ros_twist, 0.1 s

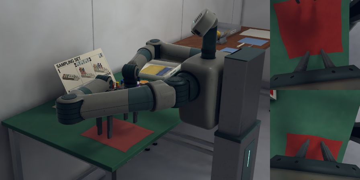R 426 80 40, -1 0 -100, -100 -2 1, 49. L 422 286 40, 0 0 -100, -100 -2 0, 49. Base. Camera -660 1494 899, 56 -75 -36, -80 -60 1

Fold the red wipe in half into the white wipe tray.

right_twist: {linear: {x: 0.001, y: -0.001, z: -0.049}, angular: {x: 0.01, y: -0.02, z: 0.00}}
right_gripper: {position: 0.049}
left_twist: {linear: {x: -0.002, y: 0.002, z: -0.050}, angular: {x: 0.00, y: 0.00, z: 0.00}}
left_gripper: {position: 0.049}
cmd_vel: {linear: {x: 0.000, y: 0.000}, angular: {z: 0.00}}
